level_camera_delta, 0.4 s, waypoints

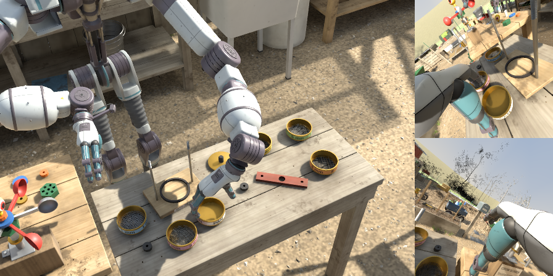R -406 1064 925, 12 79 -60, 16 -61 -78, 119, tips 21 -14 152, 33 129 154, 9 130 155. L -38 1220 903, 1 100 -1, 89 0 45, 119, tips 21 12 152, 34 -128 154, 9 -128 155. Base. Camera 2088, -4 71 70, 100 5 0

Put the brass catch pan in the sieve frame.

R500500500t500500500i499500500m499500500 L488499510501533499500t500500500i500500500m500501500 B501500500
